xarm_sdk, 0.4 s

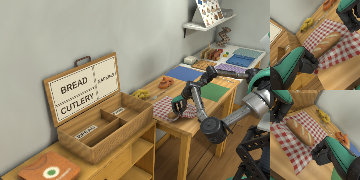R 491 -51 874, -12 0 -99, 98 16 -12, 0, tips 13 40 122, 22 47 124, 4 50 125, -12 51 122, -28 53 109. L 492 136 874, -14 3 -99, -98 17 14, 0, tips 13 -40 124, 22 -48 125, 3 -49 126, -12 -47 122, -28 -49 109. Base. Camera -87 1342 1712, 54 -70 -46, -80 -61 0
right.set_servo_cartesian([491.5, -51.3, 874.3, -173.0, -0.9, 99.1])
right.set_gripper_position(0)
right.move_thumb(12.7, 40.0, 121.8)
right.move_index(21.9, 47.0, 124.5)
right.move_middle(3.7, 49.6, 125.3)
right.move_ring(-12.4, 51.0, 121.8)
right.move_little(-27.5, 52.7, 109.1)
left.set_servo_cartesian([491.8, 136.1, 874.5, 172.0, 0.2, -100.0])
left.set_gripper_position(0)
left.move_thumb(12.6, -40.2, 123.7)
left.move_index(21.6, -47.8, 124.9)
left.move_middle(2.8, -49.0, 126.2)
left.move_ring(-12.3, -47.2, 121.9)
left.move_little(-28.0, -48.8, 109.2)
base.move(0.0, 0.0, 0.0)

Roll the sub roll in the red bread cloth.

right.set_servo_cartesian([482.5, -47.6, 871.6, -174.7, -0.8, 97.6])
right.set_gripper_position(377)
right.move_thumb(13.6, 13.1, 123.8)
right.move_index(23.0, 78.1, 127.6)
right.move_middle(3.6, 74.7, 126.6)
right.move_ring(-13.0, 78.1, 122.5)
right.move_little(-28.4, 78.2, 110.5)
left.move_thumb(19.8, -75.9, 104.0)
left.move_index(18.2, -27.5, 114.2)
left.move_middle(4.9, -35.8, 119.6)
base.move(0.0, -0.1, 0.0)
